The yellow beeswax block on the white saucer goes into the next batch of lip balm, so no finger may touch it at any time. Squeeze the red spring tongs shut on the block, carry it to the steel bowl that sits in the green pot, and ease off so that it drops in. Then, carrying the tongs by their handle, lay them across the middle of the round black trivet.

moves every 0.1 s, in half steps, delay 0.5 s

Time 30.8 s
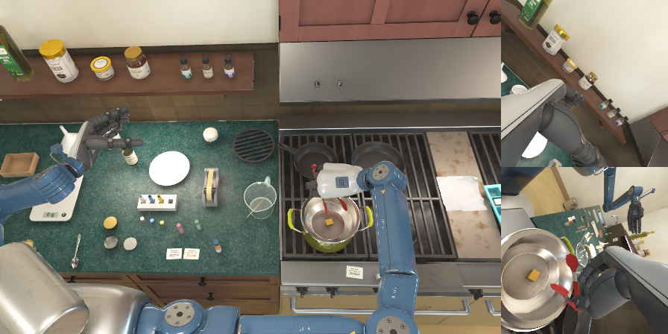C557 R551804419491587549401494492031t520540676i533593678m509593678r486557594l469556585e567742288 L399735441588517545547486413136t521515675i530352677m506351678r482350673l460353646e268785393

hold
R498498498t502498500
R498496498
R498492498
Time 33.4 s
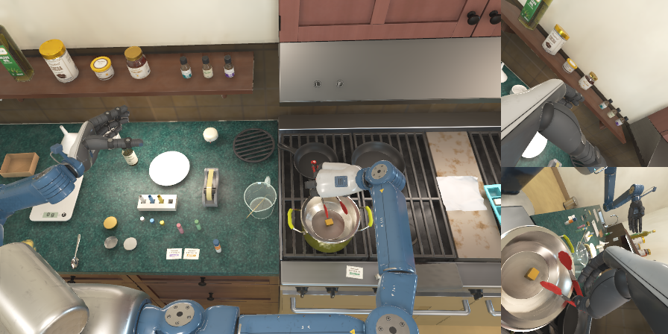C557 R551804420491587549400494492030t519541676i533593678m509593678r486557594l469556585e568742289 L399735441588517545547486413136t521515675i530352677m506351678r482350673l460353646e268785393

hold
Rt505498501
R498500498498498500500
R498498502488500498500
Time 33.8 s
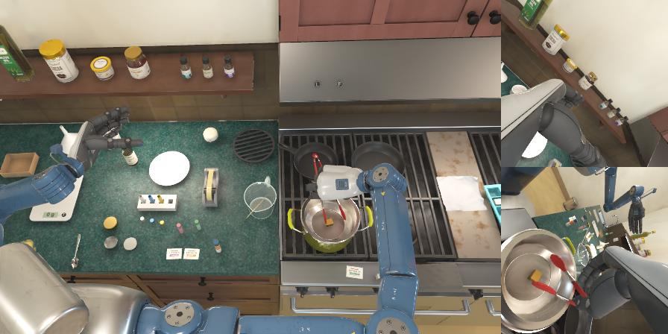C557 R551804418491587549400494492031t520541676i533593678m509593678r486557594l469556585e567741287 L399735441588517545547486413136t521515675i530352677m506351678r482350673l460353646e268785393

R497494507477500497500t505498500
R494494511471500496500t505498500
R492498515467500493500
R492500515462500492500
R492500515461500494500
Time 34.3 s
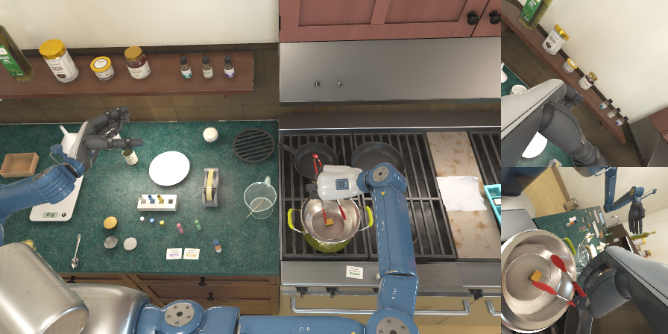C557 R551804418491588546400494492031t521541677i533593678m509593678r486557594l469556585e567742289 L399735441588517545547487413136t521515675i530352677m506351678r482350673l460353646e268785393

R492502513465500493500t501499500
R492502511469500495500t500498500i500502500m500502500
R497504507481500495500t499498500
R500506502t498498500i500503500m500503500
